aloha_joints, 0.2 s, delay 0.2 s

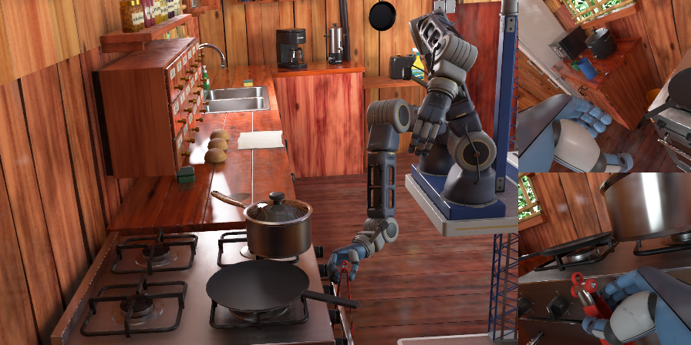R joints -46 68 11 93 10 -59 56, 616 430 871, 13 91 -39, 99 -9 13, 18, tips 13 23 104, 18 54 105, 3 54 106, -10 55 102. L joints -6 20 -88 100 -129 -49 157, 474 554 1240, 28 -10 -95, -34 -94 0, 42, tips 13 -12 105, 18 -67 105, 3 -66 105, -10 -67 102. Torso joints 561. Camera 798 1755 1588, 1 -95 -31, -100 1 -6
[-0.110, 0.358, -1.530, 1.744, -2.245, -0.862, 2.746, 0.52, 0.013, -0.012, 0.105, 0.018, -0.067, 0.105, 0.003, -0.066, 0.105, -0.010, -0.067, 0.102, -0.808, 1.182, 0.193, 1.625, 0.179, -1.026, 0.979, 0.22, 0.013, 0.023, 0.104, 0.018, 0.054, 0.105, 0.003, 0.054, 0.106, -0.010, 0.055, 0.102, 0.561]

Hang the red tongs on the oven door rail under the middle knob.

[-0.110, 0.357, -1.530, 1.744, -2.245, -0.862, 2.746, 0.52, 0.012, -0.013, 0.105, 0.018, -0.066, 0.106, 0.003, -0.066, 0.105, -0.010, -0.067, 0.102, -0.810, 1.354, 0.165, 1.521, 0.130, -1.086, 1.020, 0.04, 0.014, 0.035, 0.100, 0.017, 0.048, 0.103, 0.003, 0.049, 0.104, -0.010, 0.054, 0.102, 0.561]
